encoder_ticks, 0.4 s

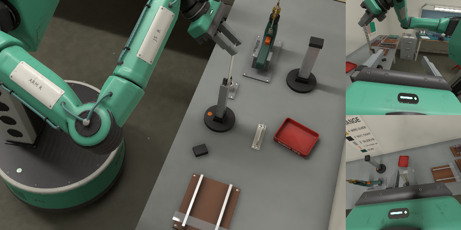R joints 86 33 -67 107 42 -100 -109, 691 -158 335, 76 -16 -63, -21 -98 0, 24. L joints 35 23 -14 109 -68 79 -49, 518 80 287, -15 -99 -7, -98 15 -10, 110. Torso joints 567. Camera 663 -932 1157, -9 55 -83, 99 17 1
3032,2420,1288,3263,2521,905,810,24,2445,2315,1891,3293,1278,2946,1492,110,567

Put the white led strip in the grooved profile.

3007,2426,1275,3273,2503,920,824,18,2446,2314,1891,3292,1278,2946,1493,110,567
